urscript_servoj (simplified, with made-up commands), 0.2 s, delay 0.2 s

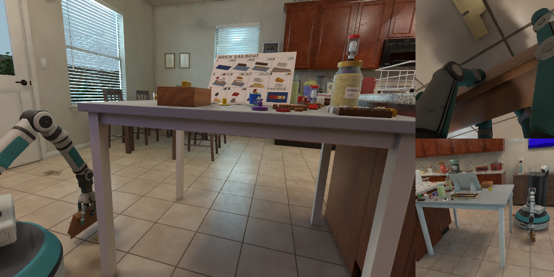R joints -30 42 110 -4 26 -90, 490 243 152, 4 -1 -100, -55 83 -3, 10, tips 0 -12 144, 89 -30 145, 8 12 143, -7 11 142, -91 -32 143. Torso joints 42. Base. Camera 200 -1086 888, 67 71 -21, 73 -68 3
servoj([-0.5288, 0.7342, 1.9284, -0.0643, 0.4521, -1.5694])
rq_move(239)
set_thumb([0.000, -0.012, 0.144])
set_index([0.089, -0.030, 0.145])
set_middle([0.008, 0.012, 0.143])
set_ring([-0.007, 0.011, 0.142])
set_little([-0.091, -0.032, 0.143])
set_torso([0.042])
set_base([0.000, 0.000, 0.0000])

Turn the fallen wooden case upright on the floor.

servoj([-0.6033, 0.7380, 1.9436, 0.2625, 0.4351, -1.7892])
rq_move(255)
set_thumb([0.000, 0.002, 0.135])
set_index([0.088, -0.029, 0.146])
set_middle([0.005, 0.003, 0.138])
set_ring([-0.005, 0.003, 0.139])
set_little([-0.089, -0.029, 0.145])
